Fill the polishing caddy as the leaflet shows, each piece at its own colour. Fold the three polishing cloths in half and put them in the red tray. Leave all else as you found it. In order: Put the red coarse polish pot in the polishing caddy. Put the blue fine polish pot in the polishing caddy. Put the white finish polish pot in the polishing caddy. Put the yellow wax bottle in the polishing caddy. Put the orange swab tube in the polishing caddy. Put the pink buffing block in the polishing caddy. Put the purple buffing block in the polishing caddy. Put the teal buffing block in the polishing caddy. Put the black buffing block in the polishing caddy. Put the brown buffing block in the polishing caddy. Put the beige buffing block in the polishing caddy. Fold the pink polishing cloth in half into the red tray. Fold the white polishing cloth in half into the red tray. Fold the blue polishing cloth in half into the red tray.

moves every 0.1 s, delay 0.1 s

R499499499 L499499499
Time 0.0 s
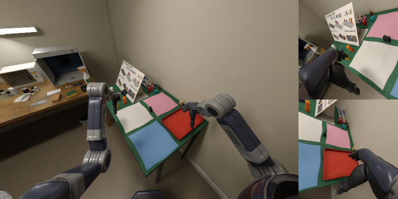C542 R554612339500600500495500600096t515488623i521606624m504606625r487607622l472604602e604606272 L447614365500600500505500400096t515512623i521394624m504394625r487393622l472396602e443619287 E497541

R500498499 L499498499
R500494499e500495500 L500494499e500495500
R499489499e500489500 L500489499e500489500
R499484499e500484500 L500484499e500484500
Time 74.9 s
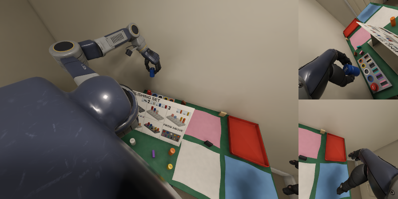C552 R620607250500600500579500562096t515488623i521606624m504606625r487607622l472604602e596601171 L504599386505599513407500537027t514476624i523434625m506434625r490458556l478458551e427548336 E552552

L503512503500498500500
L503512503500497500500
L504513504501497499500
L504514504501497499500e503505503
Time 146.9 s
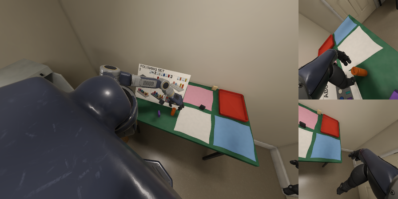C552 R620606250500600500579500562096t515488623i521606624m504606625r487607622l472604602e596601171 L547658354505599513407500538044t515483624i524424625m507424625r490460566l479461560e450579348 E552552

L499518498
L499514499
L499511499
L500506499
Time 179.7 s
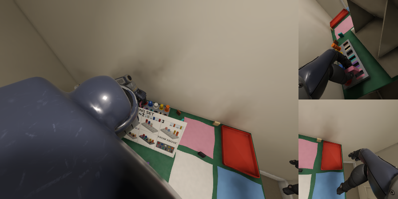C552 R620606250500600500579500562096t515488623i521606624m504606625r487607622l472604602e596601171 L482673375500600500407500538009t515467624i524444626m507443626r490457556l478458551e427588328 E552552

L501511499
L501512499500499501500
L501513499500498501500
L501513498
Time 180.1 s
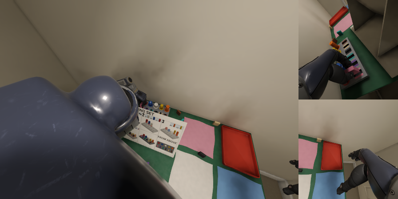C552 R620606250500600500579500562096t515488623i521606624m504606625r487607622l472604602e596601171 L482678375499600500407499536009t515467624i524444626m507443626r490457556l478458551e428591328 E552552

L501511499500499500500
L500508499e505502503
L500504499
hold
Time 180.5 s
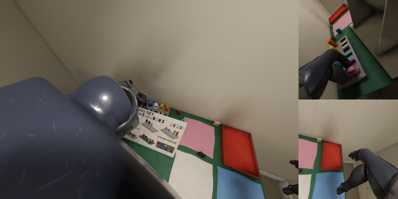C552 R620607250500600500579500562096t515488623i521606624m504606625r487607622l472604602e596601171 L482683375499600500406499535009t515467624i524444626m507443626r490457556l478458551e430593328 E552552

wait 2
L500500499500499500500
L500501498
L500502498500499500500
L499503499
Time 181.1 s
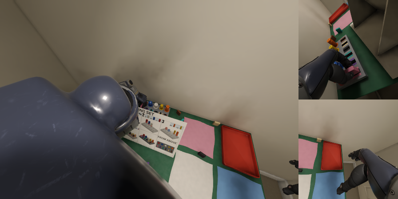C552 R620607250500600500579500562096t515488623i521606624m504606625r487607622l472604602e596601171 L483683375499600500406499534009t515467624i524444626m507443626r490457556l478458551e430594328 E552552

L499503499
L500503499
L500503499
L500502499
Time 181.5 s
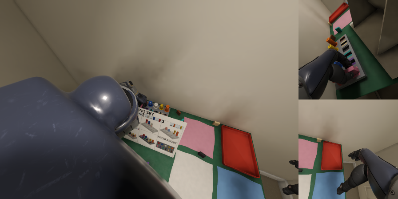C552 R620607250500600500579500562096t515488623i521606624m504606625r487607622l472604602e596601171 L482685375499600500406499533009t515467624i524444626m507443626r490457556l478458551e431595328 E552552

L500502499
L500503499
L500503499
L499503499
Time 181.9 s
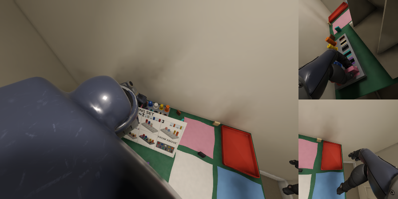C552 R620607250500600500579500562096t515488623i521606624m504606625r487607622l472604602e596601171 L483686375499600499406499533009t515467624i524444626m507443626r490457556l478458551e432596328 E552552

L499503499
L500503499
L500503499t504484495m499507497
L499503499
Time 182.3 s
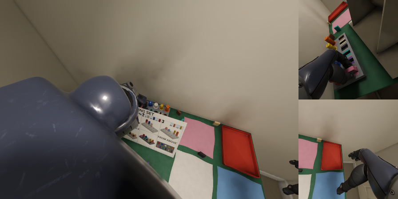C552 R620607250500600500579500562096t515488623i521606624m504606625r487607622l472604602e596601171 L483688375499600500406499533009t515467624i524444626m507443626r490457556l478458551e433597329 E552552

hold
L500501498
hold
hold
L500499499
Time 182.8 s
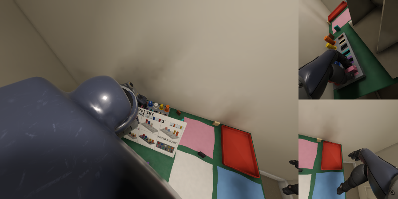C552 R620607250500600500579500562096t515488623i521606624m504606625r487607622l472604602e596602171 L482688375499600500406499533009t516468624i524444626m507443626r490457556l478458551e433597329 E552552

hold
hold
hold
L499500499t502487496i498508497m499505497
Lt501494499i499503499m500502499
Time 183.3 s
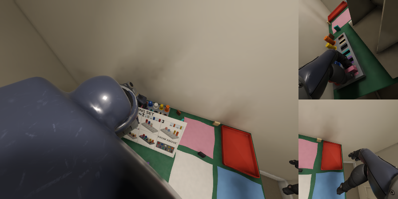C552 R620607250500600500579500562096t515488623i521606624m504606625r487607622l472604602e596601171 L483688375499600500406499533009t516468624i524444626m507443626r490457556l478458551e433597329 E552552

Lt500501500i500499500m500499500
Lt500502500i500498500m500498500
L500500499t500503500i500497500m500497500
Lt500504500i500496500m500496500
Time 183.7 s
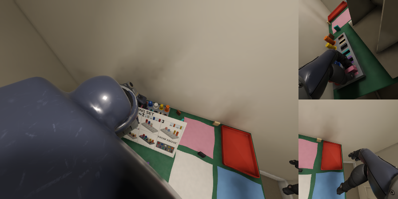C552 R620607250500600500579500562096t515488623i521606624m504606625r487607622l472604602e596601171 L482688375499600500406499533013t516470625i524442626m507441626r490457556l478458551e433597329 E552552

Li500493500m500495500r500502503l500501503
Lt499500500i500495500r500503504
Lt499498500r500502507l501502506
Li500500499l500501504
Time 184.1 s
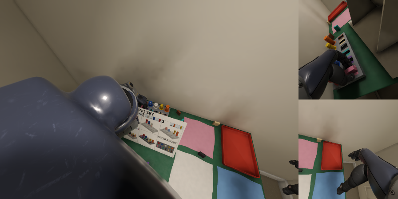C552 R620607250500600500579500562096t515488623i521606624m504606625r487607622l472604602e596601171 L482689375499600500406499533022t515472625i524435626m507436625r490459559l478459553e433597328 E552552

Lr500501503l500500503
Lr500500502l500500502
Lr500500502
Lr500500502
Lr500500502l501500501
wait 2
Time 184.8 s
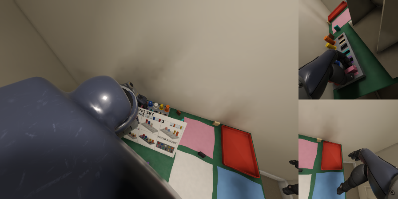C552 R620607250500600500579500562096t515488623i521606624m504606625r487607622l472604602e596601171 L482689375499600500406499533020t515471625i524436625m507436625r490460566l479460559e433597328 E552552

L500490499l500501501
L500481498m500499500
L499477498
L500475498500499500500t500501500i500499500m500499500
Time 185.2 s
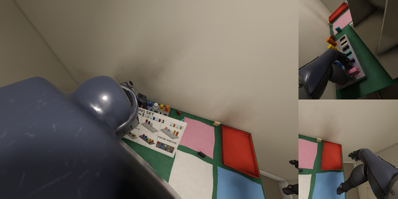C552 R620607250500600500579500562096t515488623i521606624m504606625r487607622l472604602e596601171 L483683375499600500406499533020t515471625i524436625m507436625r490460566l479461560e431595328 E552552

L503472499m500499500e489484500
L506469499500498499500t500502500i500498501m500498500e489482501
L510466498500498499500
L515464497500498499500t500502500i500498500m500498500
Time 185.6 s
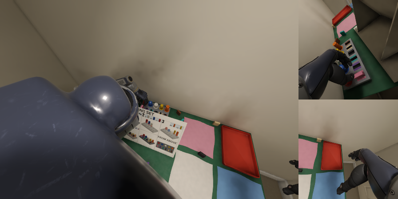C552 R620607250500600500579500562096t515488623i521606624m504606625r487607622l472604602e596601171 L485669375500600500405500531024t515472625i524434626m507434626r490460566l479461560e425587327 E552552

L518462495500498500500
L521462494500497500500t500502500e494479504
L522462493500495499500i500499500e494478504
L522463491500494499500e494479502
